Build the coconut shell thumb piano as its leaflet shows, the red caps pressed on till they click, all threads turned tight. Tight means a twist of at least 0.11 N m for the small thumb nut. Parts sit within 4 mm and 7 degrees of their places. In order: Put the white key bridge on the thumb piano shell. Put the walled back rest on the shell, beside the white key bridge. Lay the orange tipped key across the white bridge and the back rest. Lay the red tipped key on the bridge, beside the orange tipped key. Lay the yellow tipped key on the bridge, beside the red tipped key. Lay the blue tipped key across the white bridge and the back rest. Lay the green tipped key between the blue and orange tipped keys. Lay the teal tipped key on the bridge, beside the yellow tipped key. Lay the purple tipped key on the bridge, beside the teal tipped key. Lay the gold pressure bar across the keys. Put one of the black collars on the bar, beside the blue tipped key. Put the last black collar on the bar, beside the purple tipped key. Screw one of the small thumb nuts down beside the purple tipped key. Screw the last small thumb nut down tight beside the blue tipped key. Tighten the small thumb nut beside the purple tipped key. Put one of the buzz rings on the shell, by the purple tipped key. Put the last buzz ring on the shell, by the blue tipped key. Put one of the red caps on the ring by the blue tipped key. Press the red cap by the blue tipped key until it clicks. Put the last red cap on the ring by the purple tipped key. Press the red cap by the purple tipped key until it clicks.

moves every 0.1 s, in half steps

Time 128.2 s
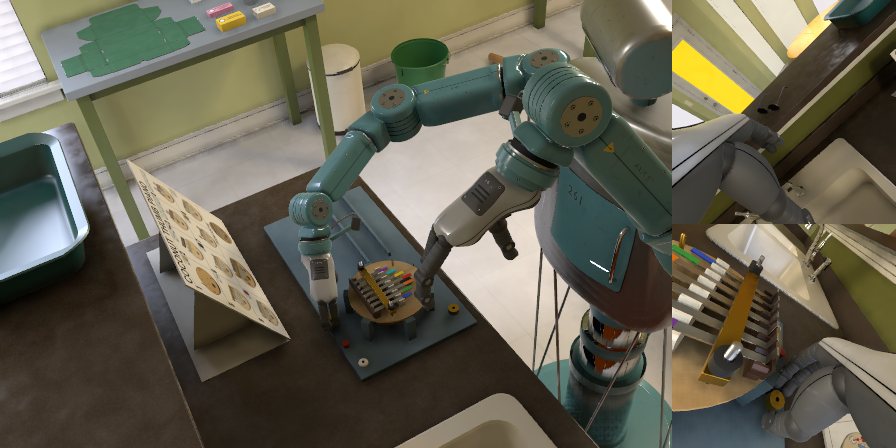C543 R462779482500600500500500400030t515524624i523569625m506569625e505713557 L517654389500600500590500544096t515512623i521394624m504394625e587659401

Rt500506500i500496500m500495500
Rm500495500
Rt500505500i500496500m500495500
Rt500505500i500496500m500495500
Rt500505500i500496500m500495500
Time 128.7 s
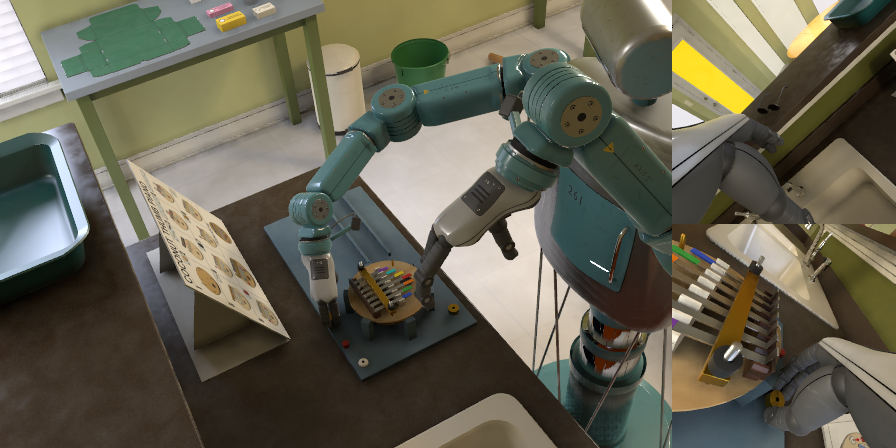C543 R462778482500600500500500400017t515531625i524563625m506562626e505713557 L517654389500600500590500544096t515512623i521394624m504394625e587659401

Rt500501500i500496501m500499500
Rt500502499i501500500m500499499
Rt501507498i500499499m500497498
Rt501513496i499497498m500494497
R500500500t501515495i499494498m500493497
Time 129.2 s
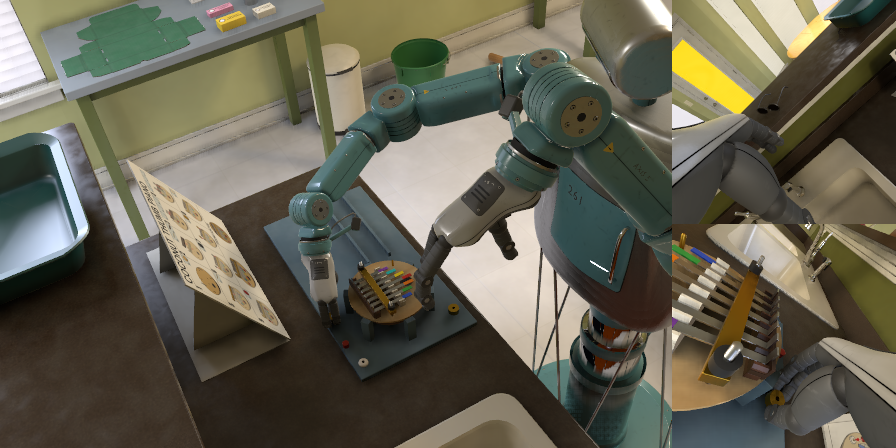C543 R462779482500600500500500400014t515533624i524563625m507561625e505713557 L517654389500600500590500544096t515512623i521394624m504394625e587659401

R500492500t501514496
R500480500
R502460501t501512497m499493498
R504444502
R509426509e497456525
